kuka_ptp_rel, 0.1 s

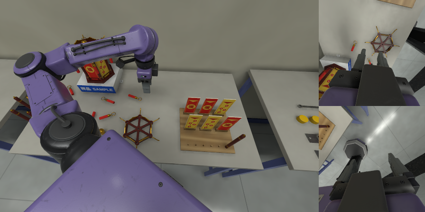R joints 135 100 75 125 -6 -162 102, 330 -419 354, 0 0 -100, 0 -100 0, 94. L joints 77 84 114 130 -41 -124 33, 379 316 270, -1 1 -100, -84 -54 0, 37. Torso joints 807. Base. Head 37 57. Camera 106 43 710, 43 33 -84, 61 -80 0

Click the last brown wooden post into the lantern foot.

L: PTP_REL {A1 1.49, A2 -5.64, A3 -1.94, A4 -1.47, A5 -0.55, A6 -0.36, A7 4.30}
